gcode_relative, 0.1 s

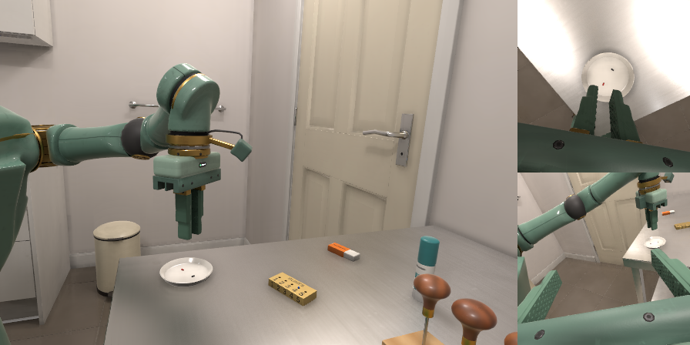R 427 -211 208, 31 93 -18, 94 -33 -4, 110. L 696 61 79, 1 -1 -100, -12 -99 1, 16. Camera 941 -359 269, -30 94 -19, 95 31 4

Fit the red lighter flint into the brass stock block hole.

T2 G91 G1 X-1.1 Y-0.6 Z-12.0 A0.1 B0.0 C-3.3 S16.0
